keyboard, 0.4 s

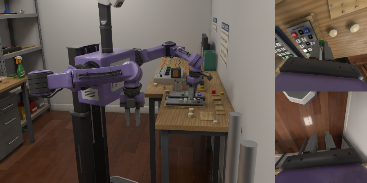R -33 447 1062, 0 100 0, 99 0 -11, 28. L 304 505 1568, -9 99 8, -62 0 -78, 15. Base. Camera 589, -1 29 96, 100 3 0

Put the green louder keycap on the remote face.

L> a37 f5 w32 e40 x14
